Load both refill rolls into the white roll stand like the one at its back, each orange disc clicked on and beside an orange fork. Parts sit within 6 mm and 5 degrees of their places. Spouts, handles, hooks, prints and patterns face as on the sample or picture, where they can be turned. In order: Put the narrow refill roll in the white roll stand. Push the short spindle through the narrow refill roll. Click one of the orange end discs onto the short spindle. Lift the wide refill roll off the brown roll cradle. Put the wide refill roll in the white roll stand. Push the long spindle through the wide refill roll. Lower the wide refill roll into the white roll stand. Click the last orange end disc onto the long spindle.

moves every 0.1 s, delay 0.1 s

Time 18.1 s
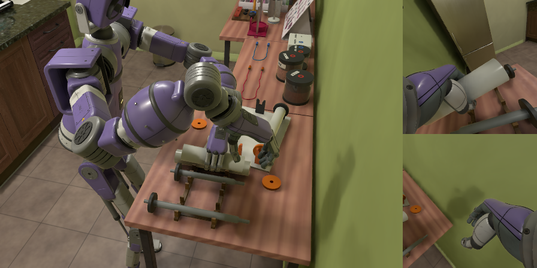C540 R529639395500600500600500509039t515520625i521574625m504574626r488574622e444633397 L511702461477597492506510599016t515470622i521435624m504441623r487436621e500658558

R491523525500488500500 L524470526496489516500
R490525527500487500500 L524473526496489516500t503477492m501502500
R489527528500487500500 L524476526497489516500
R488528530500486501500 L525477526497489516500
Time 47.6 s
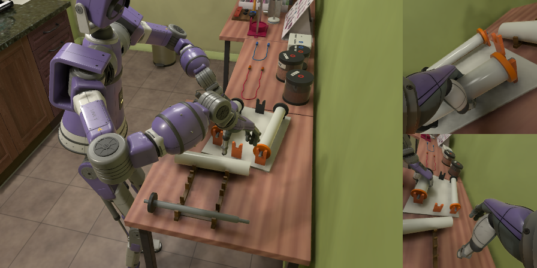C540 R530684456500600500581500558083t515498624i521595625m504595625r487596622e450646400 L529735546499600497408500538014t515469622i520436623m505444622r488438619e471670622

Lt500501500i500499500m500499500r500499500
Lt500501500i500499500m500498501r500498500
Li500499500m500497500r500498499
Lt500501500i500498500m500497500r500497500
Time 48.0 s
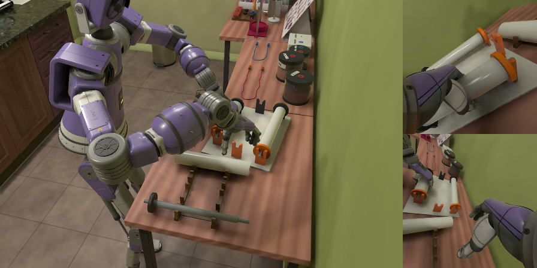C540 R530684456500600500581500558083t515498624i521595625m504595625r487596622e450646400 L529735546499600497408500538020t515472623i520433624m505441622r488436619e471670622

Lt500509501i500490501m500485502r500490501
Lt500519501i500481501m500484502r500486502
Lt500523501i501479501m500481503r500484503
Lt500514500i501487500m500483501r499484501
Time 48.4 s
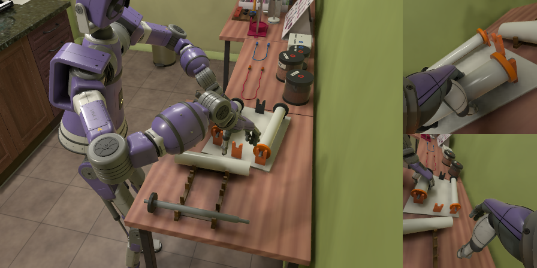C540 R530684456500600500581500558083t515498624i521595625m504595625r487596622e450646400 L529734546499600497408500538055t515489624i520415625m505424625r488422621e471670622

Lt500506500i500497500
Lm500493500
Li500501500r500498500
hold
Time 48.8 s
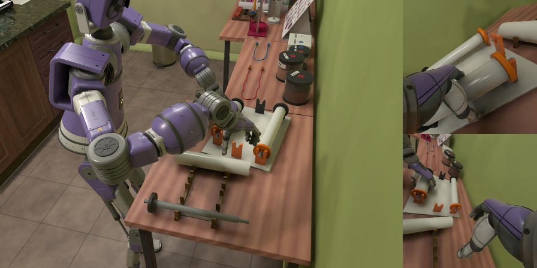C540 R530684456500600500581500558083t515498624i521595625m504595625r487596622e450646400 L529735546499600497408500538069t515496624i521412625m504411625r487411621e471670622

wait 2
L500488500
L499474499500501500500
L498461491500506500500e507480504
L495456483500512500500
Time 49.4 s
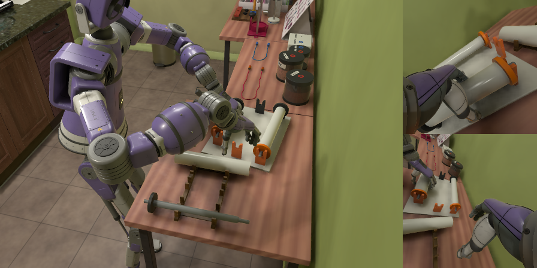C540 R530684456500600500581500558083t515498624i521595625m504595625r487596622e450645400 L528727545499600497408500539069t515496624i521412625m504411625r487411621e472666623

L493460477500516500500
L491470473500519500500
L491479472500520500500
L491485471500520500500
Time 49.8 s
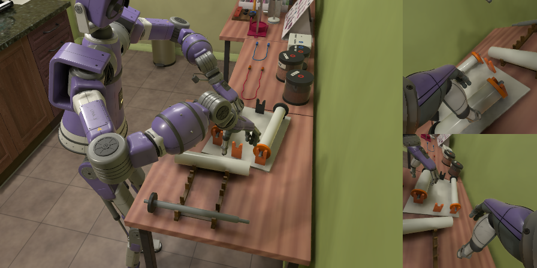C540 R530684456500600500581500558083t515498624i521595625m504595625r487596622e450645400 L525712535499600497421501561069t515496624i521411625m504411625r487411621e478660620

L491493472500519500500
L491497472500520499500
L492499472500520499500
L492499472500520500500
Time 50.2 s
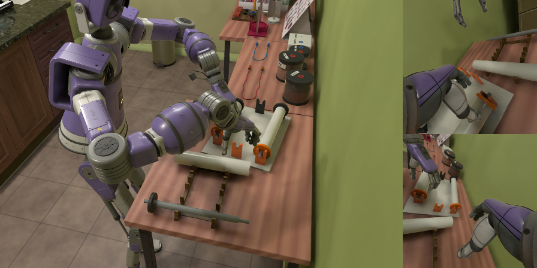C540 R530684456500600500581500558083t515498624i521595625m504595625r487596622e450645400 L521709523499600498442501581069t515496624i521411625m504411625r487411621e484659614

L491500472500519500500e516497480
L491500472500519500500
L491499472500519500500
L492499472500519499500
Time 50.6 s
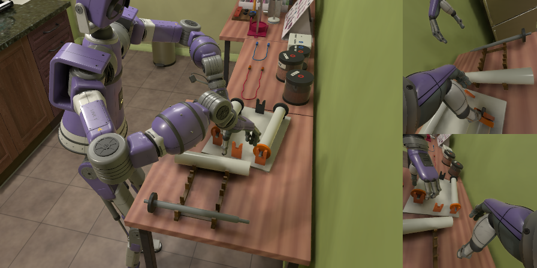C540 R530684456500600500581500558083t515498624i521595625m504595625r487596622e450646400 L518709511499600499467500595069t515496624i521411625m504411625r487411621e490659605

L491501472500520499500
L491502472500520500500
L492503473500519500500
L492505473500519499500
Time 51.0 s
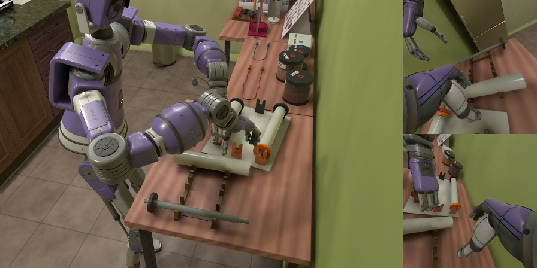C540 R530684456500600500581500558083t515498624i521595625m504595625r487596622e450646400 L514710498499600500499500600069t515496624i521411625m504411625r487411621e495660593

L491508474500518499500
L492510477500516500500
L495512484500511500500
L498513492500506500500
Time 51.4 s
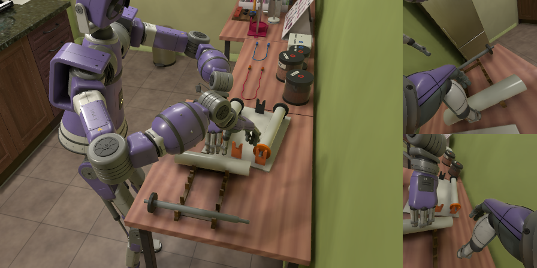C540 R530684456500600500581500558083t515498624i521595625m504595625r487596622e450646400 L510714488499600500523500597069t515496624i521411625m504411625r487411621e498663581

L499509498
hold
hold
hold
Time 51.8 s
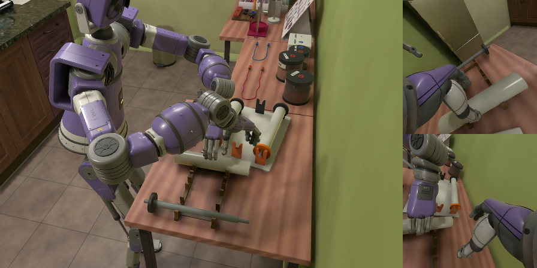C540 R530684456500600500581500558083t515498624i521595625m504595625r487596622e450645400 L510716488500600500524500597069t515496624i521411625m504411625r487411621e497664580

L500510499
L501521499e498507498
L500528500e496510497
L501528500500500499500
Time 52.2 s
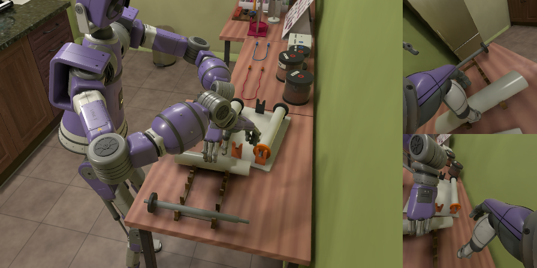C540 R530684456500600500581500558083t515498624i521595625m504595625r487596622e450646400 L510723487499600500524500597069t515496624i521411625m504411625r487411621e496667579

L500529500
L500529500
L500524500
L500517500
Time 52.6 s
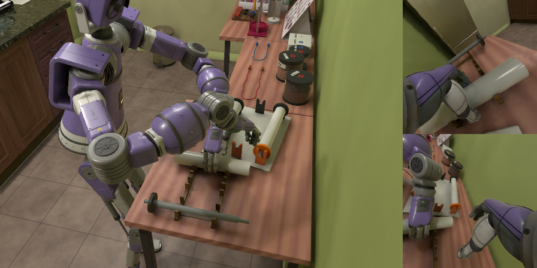C540 R530684456500600500581500558083t515498624i521595625m504595625r487596622e450645400 L510734487500600500524500597069t515496624i521411625m504411625r487411621e494673578

L500510500
L500503500
hold
hold
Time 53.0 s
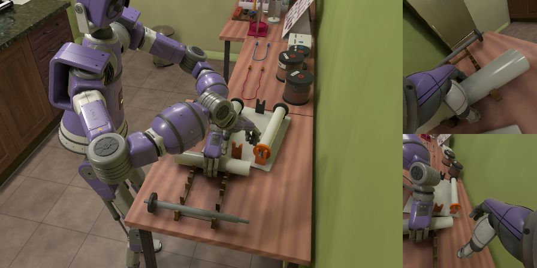C540 R530684456500600500581500558083t515498624i521595625m504595625r487596622e450645400 L510738487500600500525500597069t515496624i521411625m504411625r487411621e493674577

Rt500505500i500494500m500494500r501494500 Lt500493500i500506500m500505500r500506500
Rt500511500i500488500m500489500r501489500
Rt500512500i500488500m500488500r500488500 Lt500494500i500506500m500505500r500505500
Rt500511500i500488500m500488500r500488500 Lt500495500i500505500m500505500r500505500
Rt500510500i500489500m500489500r500489500 Lt500495500i500505500m500505500r500505500
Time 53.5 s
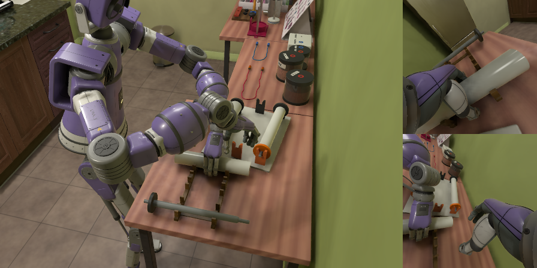C540 R530684456500600500581500558056t515510625i521581625m504582625r487582622e450645400 L510737487500600500524500597055t515488624i521419625m504418625r487417621e493674577

Rt500510500i500495500m500495500r500495500 Lt500496500i500505500m500505500r500505500
Rt500503500i500496500m500496500r500496500 Lt500496500i500505500m499505500r500505500
Rt500503500 Lt500496500i500505500m499505500r500505500
Ri500497500 Lt500496500i500505500m500505500r500505500
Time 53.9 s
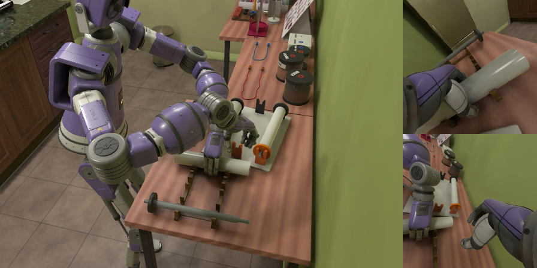C540 R530684456500600500581500558042t515518625i521574625m504575625r488575622e450645400 L510737487500600500524500597043t515483624i521425625m504424625r488424621e493674577

Rt501511498i500493499m501496499 Lt500497500i500505500m500505500r500505500
Rt500501500i501500500m501500500 Lt500497500i500504500m500505500r500505500
Ri500502500 Lt500497500i500504500m500505500r500505500
Lt500496500i500499500m500505500r500505500
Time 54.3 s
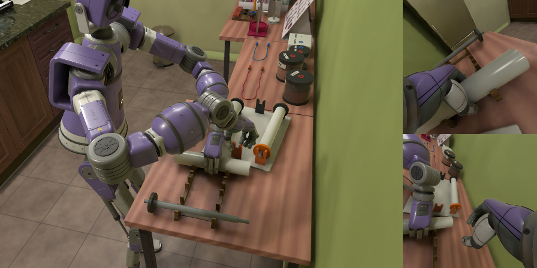C540 R530684456500600500581500558037t515521624i521573625m505574625r488575622e450645400 L510738487500600500524500597033t515479624i521430625m504431625r487430622e493674577

Lt500501500i500499500m500505500r500499500
Lm500505500
Lt500499500i500501500m500501500r500501500
Lt501486498i500507499m500503498
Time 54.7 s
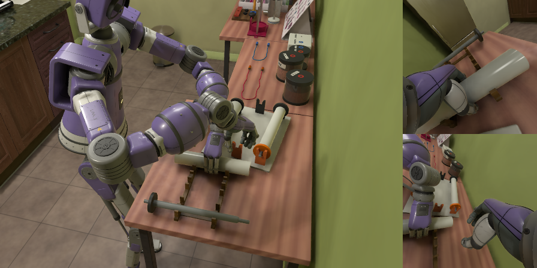C540 R530684456500600500581500558039t515520625i521573625m505574625r488575622e450645400 L510738487500600500525500597033t515480624i521429625m504434626r487429622e493674577

Lt502474494i500514497m500506497r500504499
Lt503468490i499518495m501510496r500506498
Lt502471490
L500492500i499519494m500509497
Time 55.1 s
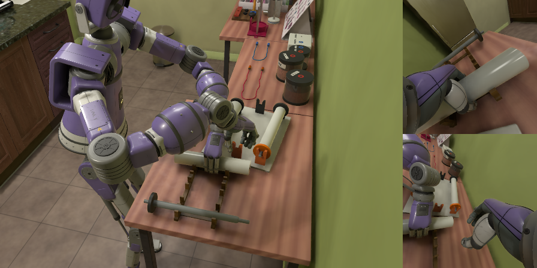C540 R530684456500600500581500558039t515520625i521573625m505574625r488575622e450645400 L510738487500600500524500597016t516468622i520433624m505440623r487434620e493674577

L500481500t502479493i500519494m500506498r501503500
L502467501499499501500
L504455502499498504500e509479508
L509446504498496506500e510475509
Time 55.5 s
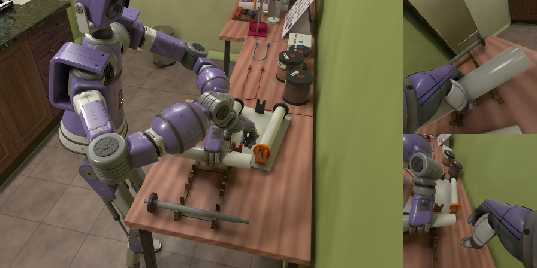C540 R530684456500600500581500558039t515520625i521573625m505574625r488575622e450645400 L511725488498600499523501597016t515469622i521435623m504441623r488435621e495669580

L512445507498494509500t502477492i499516496m500504499r500503499e508476510
R498501499 L514447508497492511500e505480509
R496503498500498500500 L516448509497491512500e504482508
R493505496500496500500 L518448510496490514500e503482507
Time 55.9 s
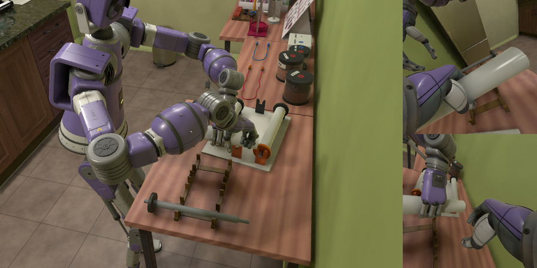C540 R529684456500600500581500559039t515520625i521573625m505574625r488575622e449645400 L517702491484598494511508599016t515469622i521434624m504441624r488435621e498659584

R490507494500495500500 L518452511496489515500
R488508492500494500500 L520454511496489515500
R486509491500493501500 L520459511496489515500
R485509491499493501500 L519464511496489515500
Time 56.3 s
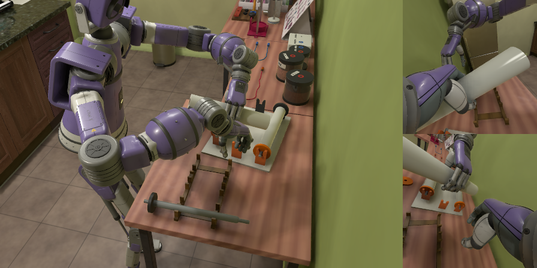C540 R524688453500600500575500566039t515520625i521573625m505574625r488575622e444645398 L524683495464592484493515599016t515469622i521434624m504441624r488435621e499654585

R485510491499492500500 L520465512496489515500
R484511491500492500500 L519466512496489514500
R483511490500492500500 L519465511496489514500e502487503
R483511489500492501500 L519465511496489515500e502486502
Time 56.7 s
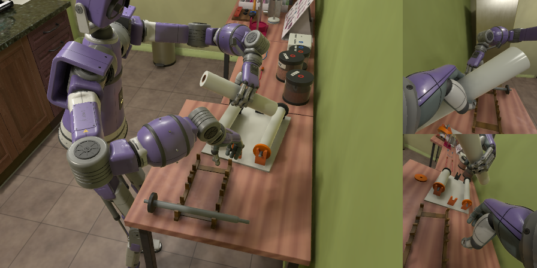C540 R518692449500600499567500574039t515520625i521573625m505574625r488575622e437645396 L531668500449581471473517595016t515469622i521434624m504441624r488435621e500649586

R483511489500491501500 L519465512496489515500e501488501
R483511490500491500500 L518465512496489515500e501488501
R483512490499491500500 L518466512496489515500t504478492i499517495m500503499r500504499e501488500
R482512489499491501500 L518466512496489514500e501488500
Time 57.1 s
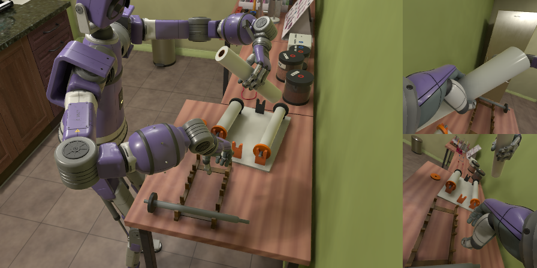C540 R510697444500600499557501582039t515520625i521573625m505574625r488575622e431643394 L539652504438565457454514588016t515469622i521434624m504441624r488435621e501644586

R482511489500491501500 L518465512496489514500e500487500
R482512489500491501500 L518465512496489515500e500487499
R482512489500491500500 L518466511496489515500e500487499
R483512490500491500500 L517467511496489514500e500486500
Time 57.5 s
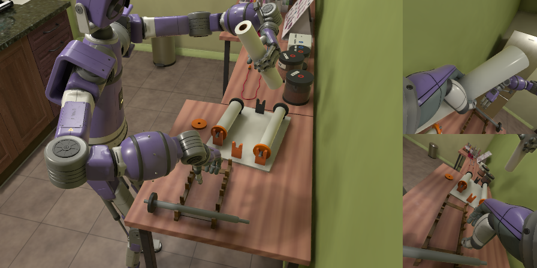C540 R502703439500600499544501590039t515520625i521573625m505574625r488575622e426642394 L548635509433546441437506577016t516469622i521435624m504441624r488436621e501639586

R483511490499491500500 L517466512496489514500
R484512490499492501500 L517465512496489515500
R483515490500492501500 L517466511496489515500
R485517490500492500500 L517466511496489515500
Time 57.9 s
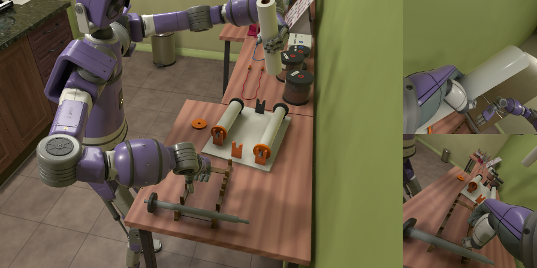C540 R495709435499600498532502595039t515520625i521573625m505574625r488575622e423640393 L555620514436527428425495566015t516468622i521435624m504441624r488436621e501633585

R486518491499493500500 L516465511496488514500
R488518493499495501500 L515467511496489514500
R492516496500496501500 L514471511496490513500t502479493r500504498
R496513498 L512475508497492510500
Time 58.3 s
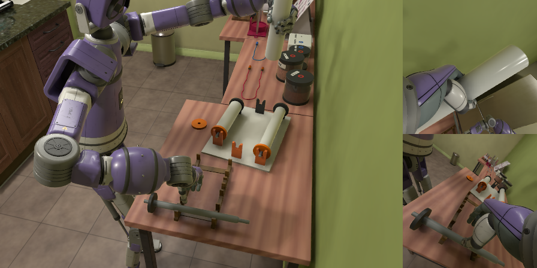C540 R491715432499600497526503597039t515520625i521573625m505574625r488575622e422641393 L561607518443511419418484555015t516468622i521435624m504441624r488436620e500626584

R498509499500499500500 L508481505498494507500
R499506499 L504489503499497504500
hold
hold
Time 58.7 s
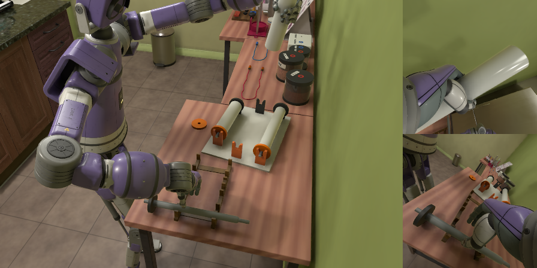C540 R490718432499600497525503597039t515520625i521573625m505574625r488575622e422641393 L564602519447506416417479551015t515468622i521435624m504442624r487437620e500623583

L500500499500500500500
hold
R500503500
R500510500
R500516500
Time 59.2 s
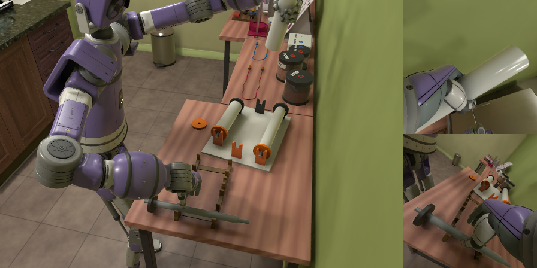C540 R490721432499600497525503597039t515520625i521573625m505574625r488575622e423642393 L564602519447505415417479551015t515468622i521435624m504442624r487437620e500623583

R500518500
R500518500 Lm500501500
R500518500
R500516500
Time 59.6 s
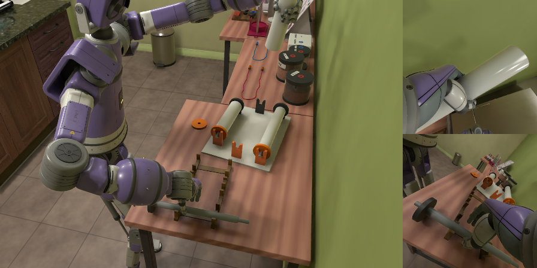C540 R490727432499600497525503597039t515520625i521573625m505574625r488575622e425645394 L564602519447505415417479551015t515468622i521435624m504441624r487437620e500623583

R500513500
R499508500
R499504500
R500501500
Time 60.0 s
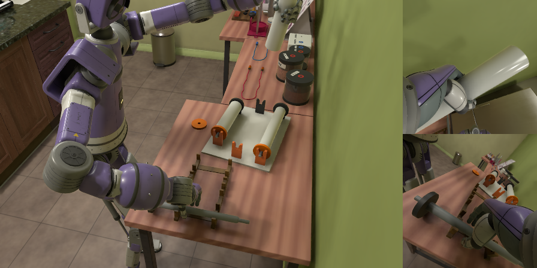C540 R490731432499600497525503597039t515520625i521573625m505574625r488575622e426646394 L564602519447505415417479551015t515468622i521435624m504441624r487437620e500623583

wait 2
Rt500506500i500495500m499495500r500494500
Rt500512500i500489500m499489500r500489500
Ri500489500m500488500r500489500
Rt501508498i500496499m500498499r500495500
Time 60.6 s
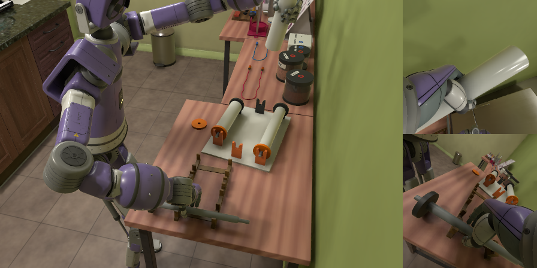C540 R490731432499600497525503597023t515528625i521566625m504566625r488567622e426646394 L564602519447505415417479551015t515468622i521435624m504441624r487437620e500623583

Rt500499500i501500500m500499500r500498500
Rt501511496i500493498m500496498r500498499 Lt503480494
Rt502523492i499486496m500492498r500496499
Rt504531487i499482493m501490496r500495498
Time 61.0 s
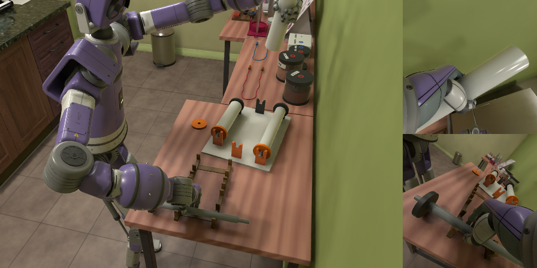C540 R490731432499600497525503597018t515531624i521563625m504564625r488564622e426646394 L564602519447505415417479551015t515468622i521435624m504441624r487437620e500623583

R500493500i499483494
R500480501r501495498
R503466505499500497500t503529488
R508456513499500494500t502527489m500492497r500497499
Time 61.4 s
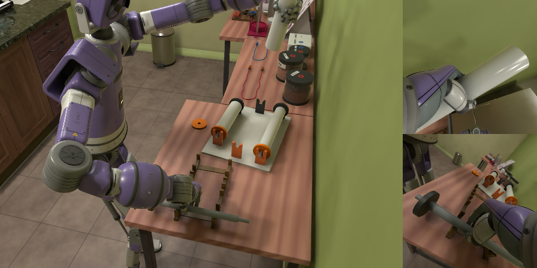C540 R491726432500600497525503597016t516532624i521563625m504563625r488562621e424643393 L564602519447505415417479551015t515468622i521435624m504441624r487437620e500623583

R513452522499501492500t501525490i500483494
R516453527498501490500t500524491i500485495m500493498r500499500 L500500501
R519455531497501487500t500522492m500494498
R521458533497501486500t500521493i499486496
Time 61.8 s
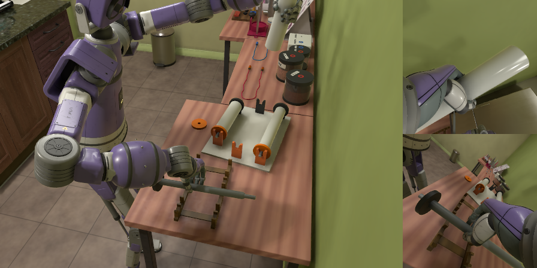C540 R498704443516599493526503596016t516532624i521563625m504563625r488562621e422640393 L564602519447505415417479551015t515468622i521435624m504441624r487437620e500623583

R522463537498501485500t500519493i499487496
R524468539498501484500i499488496m500495498
R526473542497502483500t499517494i499489496
R528479544496502482500t499516495e536513507
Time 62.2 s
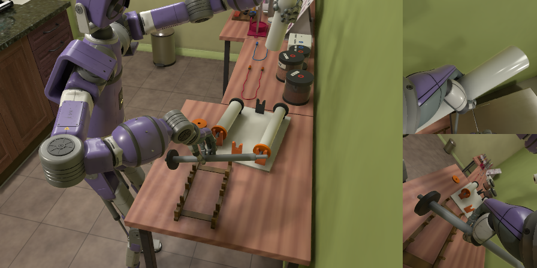C540 R508691457535593489528501596016t516532624i521563625m504563625r488562621e430643394 L564602519447505415417479551015t515468622i521435624m504441624r487437620e500623583

R529484547496501481500
R529488547497501481500t499518494
R529494547497502481500 L500501499
R530497547496502480500 L500500498
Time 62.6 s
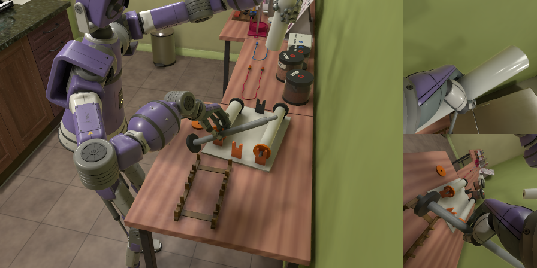C540 R523684479561577483530498595017t515531624i520563625m504563625r488562621e449652401 L564602519447505415417479551015t515468622i521435624m504441624r487437620e500623583

R530501548496502480500t500520493i500488496 L500500497
R531506549496502480500 L500502494
R531511548496501480500 L501503492
R530516546495501480500e527538546 L501504489500499501500
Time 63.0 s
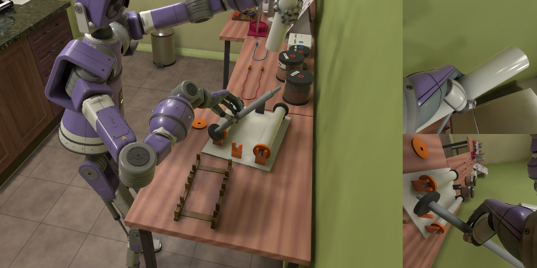C540 R535684497578559478532494595016t515531624i521563625m504563625r488562621e467668418 L564603517447505415417479551015t515468622i521435624m504441624r487437620e500624581

R529522546495502481500e521538548 L501504487r501504498
R529527545496502481500e513537549 L502506485
R527529542496501482500 L502505484500500500500
R523531536496501485500 L502507482500500501500
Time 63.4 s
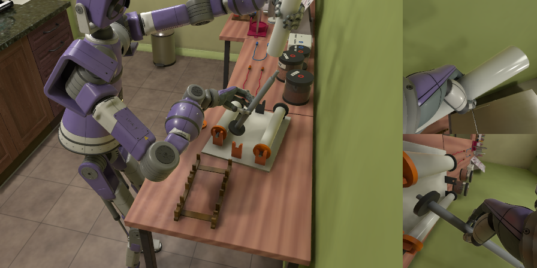C540 R548691516590533473532490594016t515531624i521563625m504563625r488562621e473683438 L565605511447505415416478551015t515468622i521435624m504441624r488437619e501625579

R516529526496501489500 L502509483
R509524516497500494500 L501511486
R504515506 L501510492
R501508501499500499500 L500506496
